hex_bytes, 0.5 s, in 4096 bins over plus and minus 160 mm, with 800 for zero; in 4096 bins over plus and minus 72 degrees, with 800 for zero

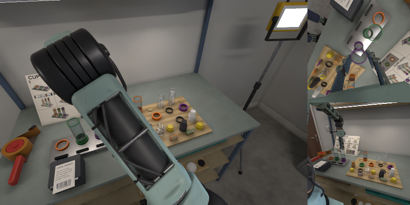R -290 489 507, 0 100 0, -95 0 32, 55. Base. Camera 692, 0 65 76, 100 0 0

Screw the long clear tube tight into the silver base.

7FE7F97FA80A801C80AE6800800800
